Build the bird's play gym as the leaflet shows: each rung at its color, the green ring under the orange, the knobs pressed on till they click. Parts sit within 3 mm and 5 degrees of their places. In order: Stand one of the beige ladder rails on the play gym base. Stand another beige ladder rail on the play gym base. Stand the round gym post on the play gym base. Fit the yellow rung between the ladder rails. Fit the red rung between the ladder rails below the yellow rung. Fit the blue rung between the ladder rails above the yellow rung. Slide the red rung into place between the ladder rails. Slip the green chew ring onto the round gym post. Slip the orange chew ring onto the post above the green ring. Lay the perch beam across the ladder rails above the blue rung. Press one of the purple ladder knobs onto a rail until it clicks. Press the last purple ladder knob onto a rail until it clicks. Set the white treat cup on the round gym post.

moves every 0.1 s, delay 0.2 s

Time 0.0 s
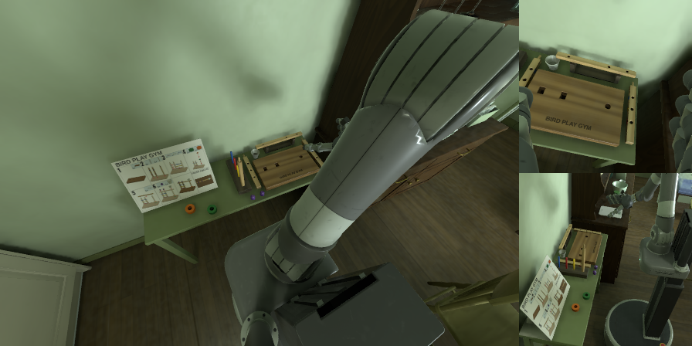C555 R570637391465553577585484550152t500408676i530590678m500590678r470590678e546524297 E474555

hold
B500500502
B500500506
B500500511
B501500517
B501500523
R499500501 B501500528
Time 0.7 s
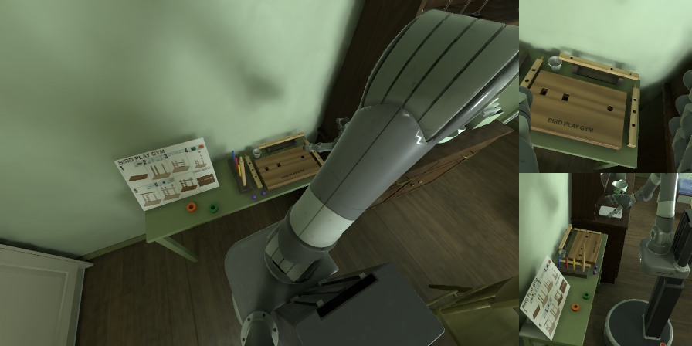C555 R570637391465553577585484550152t500408676i530590678m500590678r470590678e546524297 E474555

R499500500 B501500533
B501500539
B502500544
B502500548
B502500552
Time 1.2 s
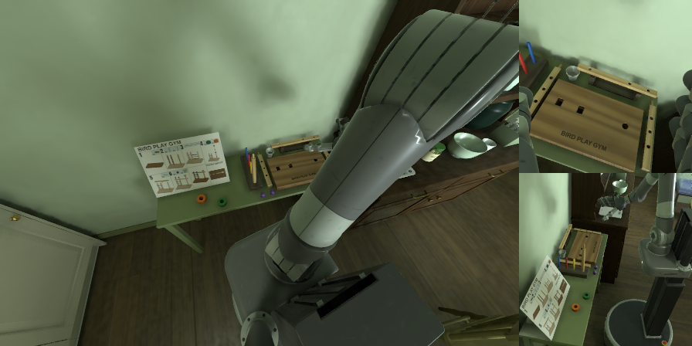C555 R570637391465553577585484550152t500408676i530590678m500590678r470590678e547524296 E474555

R499500500 B502500557
B502500561
B502500565
B502500568
B503500571
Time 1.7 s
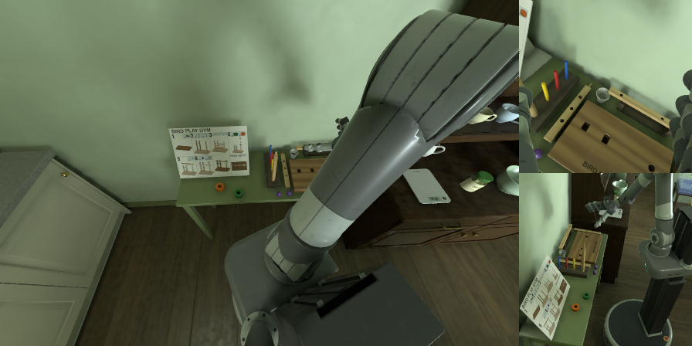C555 R570637391465553577585484550152t500408676i530590678m500590678r470590678e547524296 E474555

B503500574
B503500577
B503500580
B503500582
B503500583
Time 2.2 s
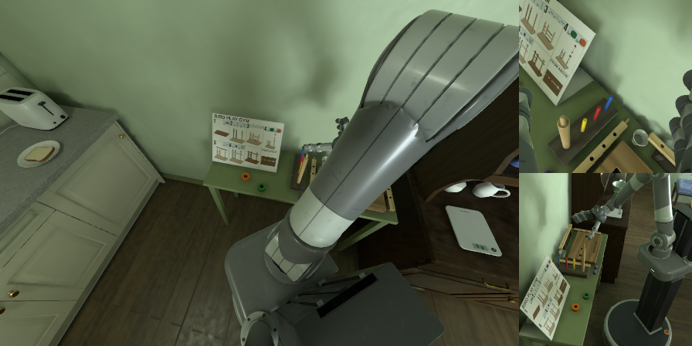C555 R570637391465553577585484550152t500408676i530590678m500590678r470590678e547524296 E474555

B503500584
B503500584
R499500500 B503500585
B503500585
B503500586
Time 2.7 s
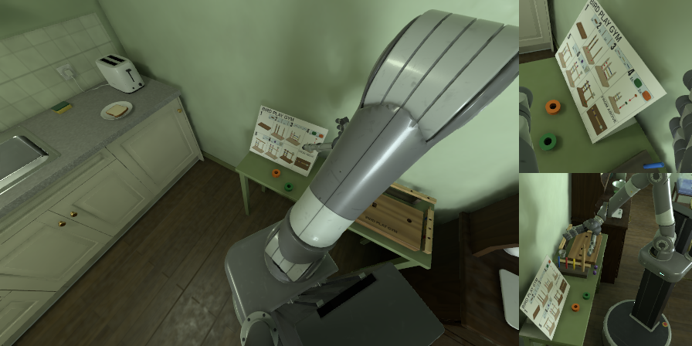C555 R570637391465553577585484550152t500408676i530590678m500590678r470590678e546524297 E474555

B503500585
B503500583
B503500581
B503500580
B503500578
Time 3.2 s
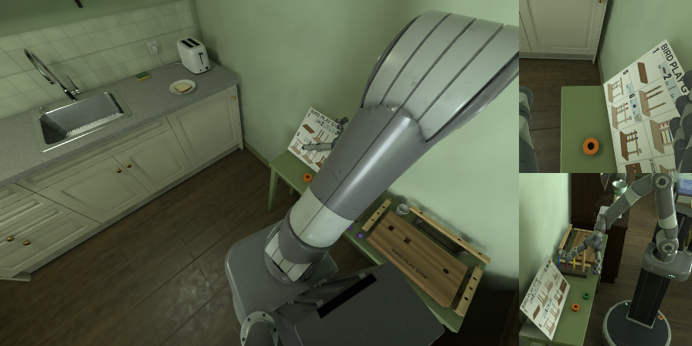C555 R570637391465553577585484550152t500408676i530590678m500590678r470590678e546524297 E474556

B503500575
B503500572
R501499500 B503500569
B502500566
B502500562
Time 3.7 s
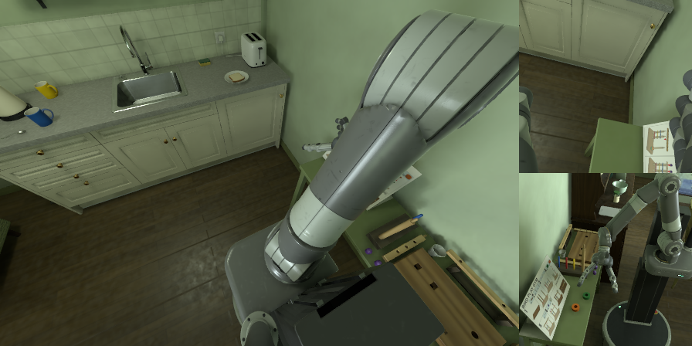C555 R570637391465553577585484550152t500408676i530590678m500590678r470590678e546524297 E474556

B502500558
B502500553
B502500549
B502500544
B502500539
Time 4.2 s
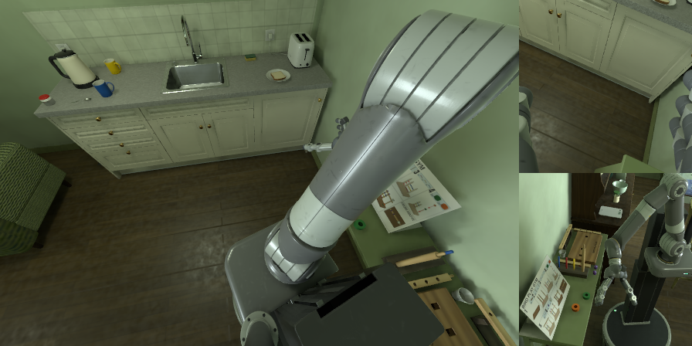C555 R570637391465553577585484550152t500408676i530590678m500590678r470590678e546524297 E474555

B502500534
R501500499 B501500529
B501500523
B501500517
R501500500 B500500512
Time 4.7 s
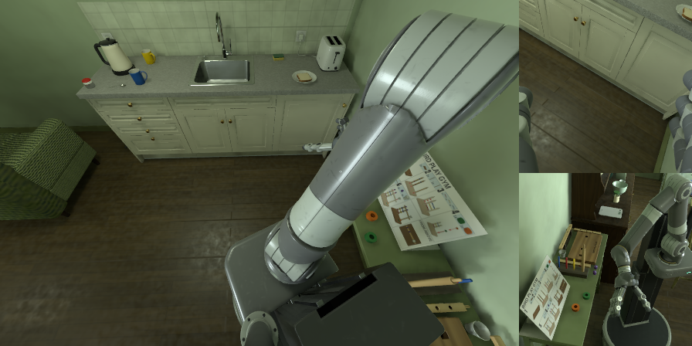C555 R570637391465553577585484550152t500408676i530590678m500590678r470590678e546524297 E474555

B500500507
B499500500
B496500492
B492500482
B487500472
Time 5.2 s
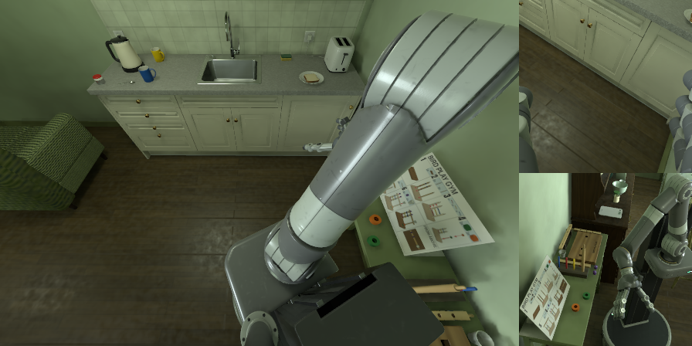C555 R570637391465553577585484550152t500408676i530590678m500590678r470590678e546524297 E474556

R501500499 B482501462
R501500499 B478501454
B474501447
B470502440
R501499499 B467502433
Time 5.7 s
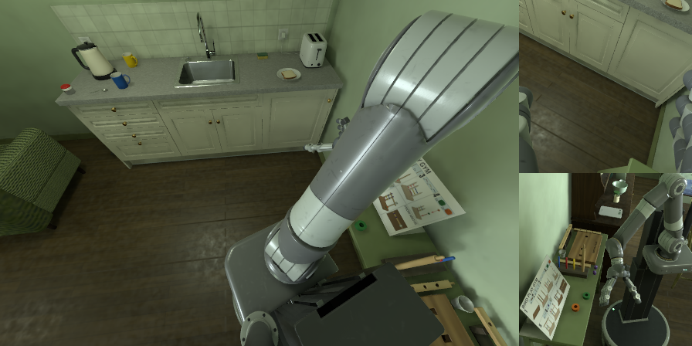C555 R570637391465553577585484550152t500408676i530590678m500590678r470590678e545524298 E474555

B465502430
B463503426
B462503421
R500500499 B461503420
B460503420
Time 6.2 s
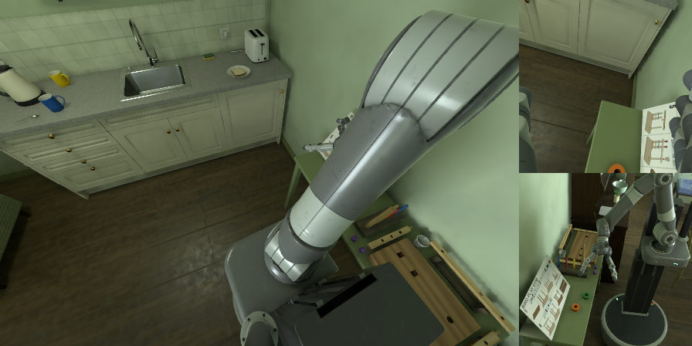C555 R571637391465553577585484550152t500408676i530590678m500590678r470590678e546524297 E474555

B460503421
B462503423
B463503426
B465503430
B467503435
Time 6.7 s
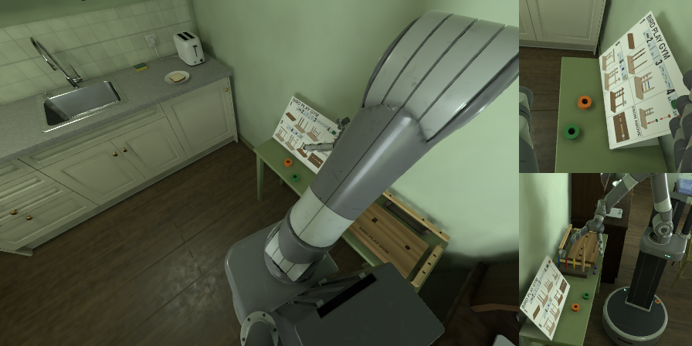C555 R571637391464553577585484550152t500408676i530590678m500590678r470590678e544524299 E474556

B470502442
B474502450
B478502456
R499500501 B482501464
B487501474
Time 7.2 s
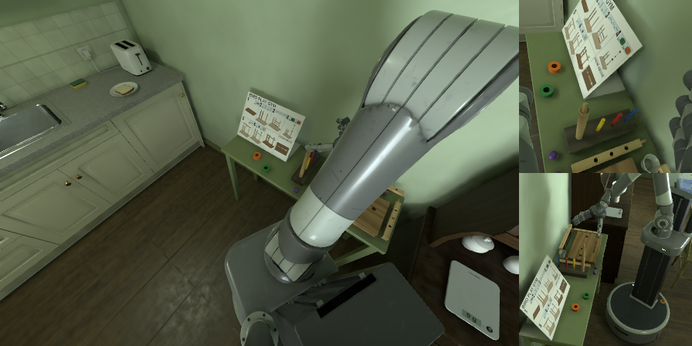C555 R571637391464553577585484550152t500408676i530590678m500590678r470590678e545524298 E474556

R498500501 B491501482
B496501490
hold
hold
hold
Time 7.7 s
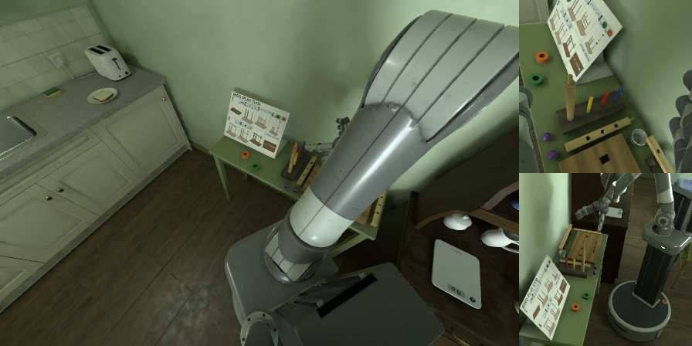C555 R570637391464553577585484550152t500408676i530590678m500590678r470590678e546524297 E474556

hold
R500501500 B500500500
R500506500e500506500
R500514500e500514500
R500517500e499518499
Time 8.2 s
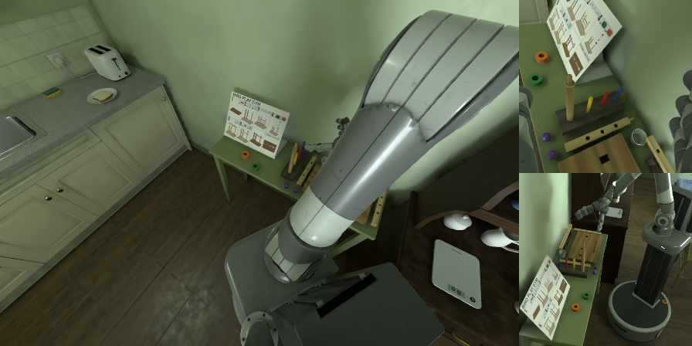C555 R570637391465553577585484550152t500408676i530590678m500590678r470590678e546524297 E474555

R500513500e499514499
Re499507499
R500501500
hold
hold
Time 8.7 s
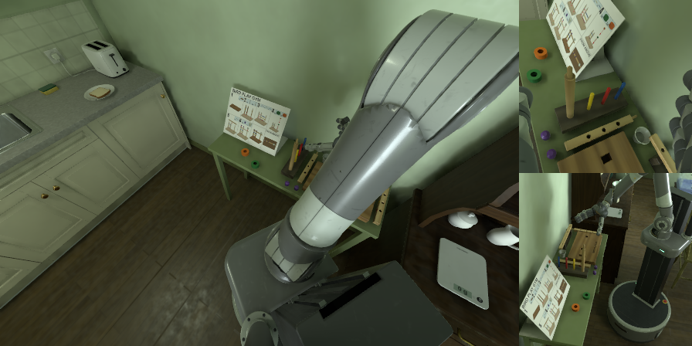C555 R570636391465553577585484550152t500408676i530590678m500590678r470590678e546524297 E474556

hold
E492499
E468497
E435494
E405491
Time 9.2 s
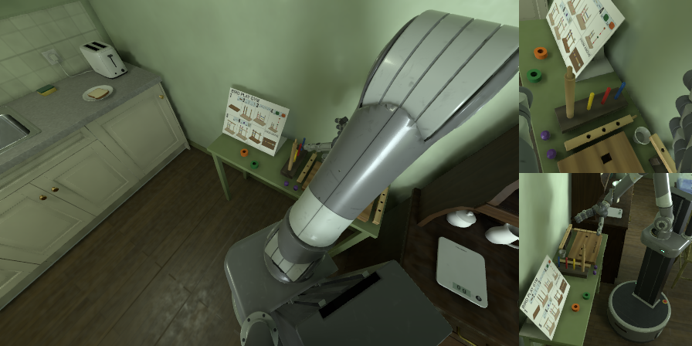C555 R567637392463553576584484552152t500408676i530590678m500590678r470590678e545524298 E473555

E391489
E395490
E420492
E453496
hold
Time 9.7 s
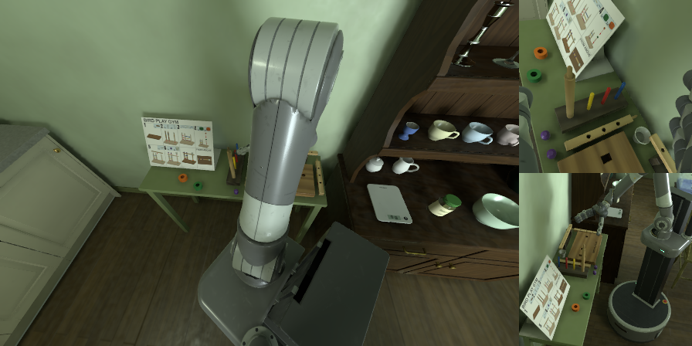C552 R482638403431553550549484586152t500408676i530590678m500590678r470590678e508525310 E445553

hold
hold
hold
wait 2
R499494510499501499500t500506500i500494500m500494500r500494500
R498489522497503498500t500512500i500488500m500488500r500488500
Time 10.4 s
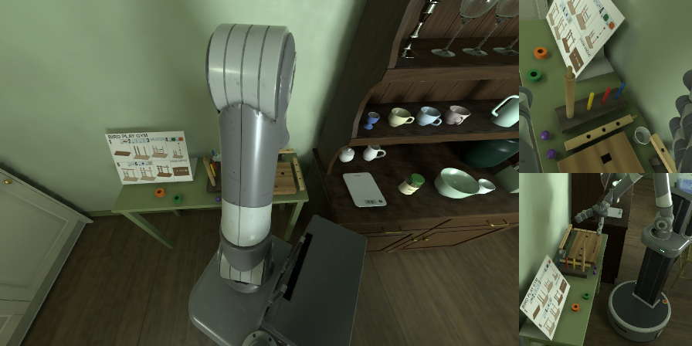C551 R462638400426553541539484591152t500408676i530590678m500590678r470590678e498525310 E438552

R496492535495505497500i500489500m500489500r500489500
R494497544494507495500t500509499i500490499m500490499r500490499
R492504546493509493500t500507499i500490499m500490499r500490499
R491510543492511493500t500507500i500489500m500489500r500489500
R490517535492512492500t500507500i500488500m500488500r500488500
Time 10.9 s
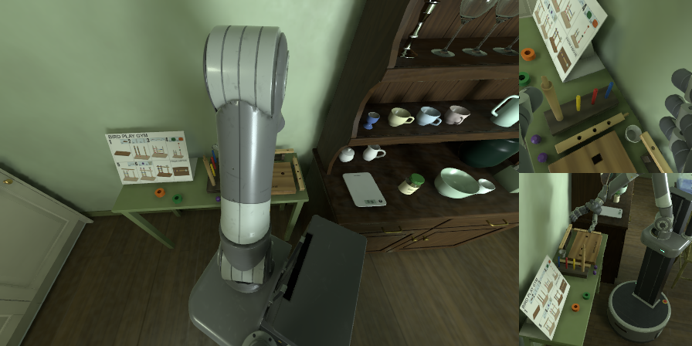C551 R461635414431559542544488589133t500420676i530577678m500577678r470577678e496527313 E438552

R490523527492512491500t500507500i500488500m500488500r500488500
R489529518492513491500t500508500i500488500m500488500r500488500
R489533512492514491500t500508499i500488500m500488500r500488500
R489537508493514491500t500509499i500488500m500488500r500488500
R489537506493513491500t500510500i500488500m500488500r500488500
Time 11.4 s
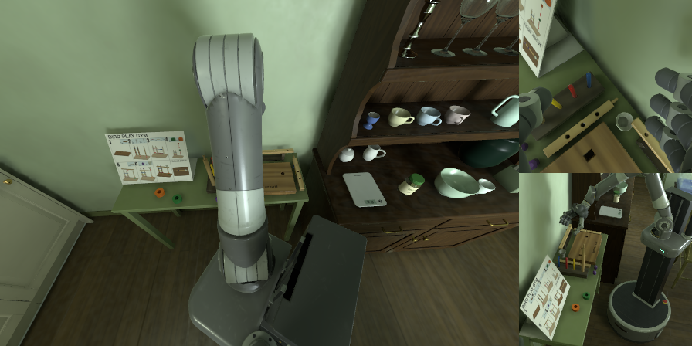C551 R456646432450575543561494579105t500430676i530559678m500559678r470559678e488532324 E438552

R491531503493512492500t500511500i500488500m500488500r500488500
R494522501493512493500t500511500i500488500m500488500r500488500
R496514500493513494500t500511500i500489500m500489500r500489500
R497510499492513495500t500512500i500495500m500495500r500495500
R497508500491513495500t500512500i500496500m500496500r500496500
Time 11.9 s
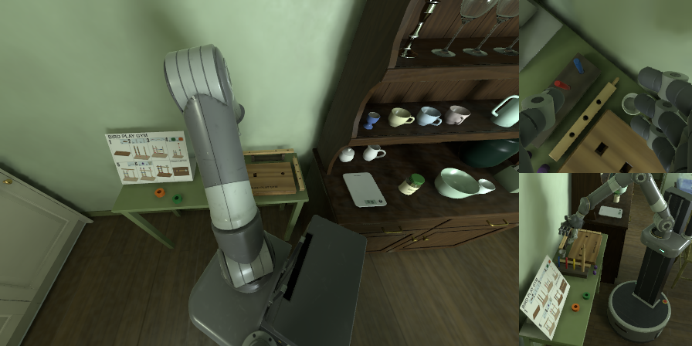C552 R451663435472587541577495564073t500444676i530541678m500541678r470541678e472539331 E438552

R497506501491513494500t500512500
R497505501491513494500t500501500i500499500m500499500r500499500
R498505500491514494500t500506499i500496499m500496499r500496499
R499505500490514494500t500504500i500499500m500499500r500499500
R498506501490513495500t500505500i500501500m500501500r500501500
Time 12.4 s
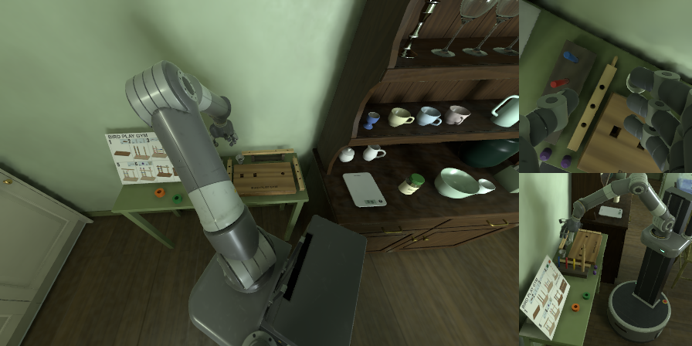C551 R450668435490595531590495544052t500458676i530534678m500534678r470534678e453546332 E438552

R498507501490513495500t500502500i500500501m500500501r500500501
R498509501490513495500t500510498i500495499m500495499r500495499
R499513501490513495500t500502500i500501500m500501500r500501500
R499517502491512495500i500502500m500502500r500502500
R500519502494509497500
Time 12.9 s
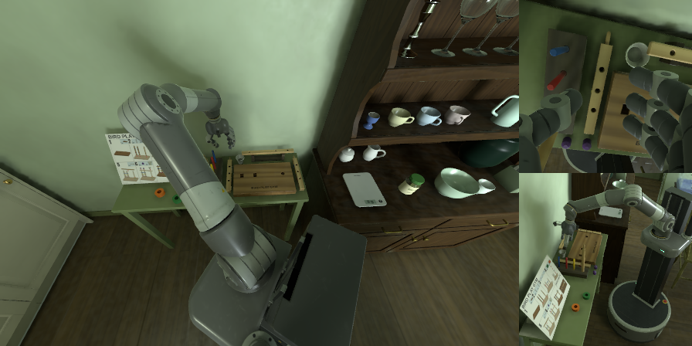C551 R449671434505599513598492520045t500464675i530532678m500532678r470532678e440560337 E438552

R499518500496505498500
R500511499
hold
R500500500
hold
